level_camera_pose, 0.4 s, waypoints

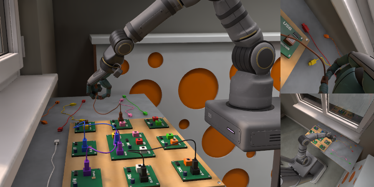R -134 247 1027, 15 94 31, -98 10 17, 3, tips 15 28 90, 17 49 92, 6 38 53. Base. Camera 1133, 0 22 98, 100 1 0
R467562507515594531402510517003t500500500i500500500m500500500 B500500500

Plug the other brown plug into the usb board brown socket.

R467551507502599513409496542000t502509496i501491495
